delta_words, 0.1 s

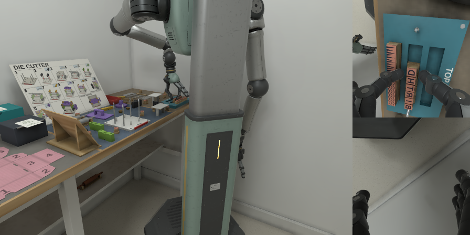R 390 774 1201, 5 100 2, -42 0 91, 126, tips 0 -75 145, 23 74 147, 0 74 147, -23 74 147. L -5 338 1322, 15 98 -8, -86 17 47, 22, tips 0 21 145, 23 -99 132, 0 -19 147, -23 -91 139. Base. Camera 1207, 1 34 94, 100 -2 0

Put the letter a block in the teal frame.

R right 0t500500500i500500500m500500500r500500500 L left 2 up 13 away 8 tipaway 0 open 3t500501500i500497498m500498500r500489492 B500500500
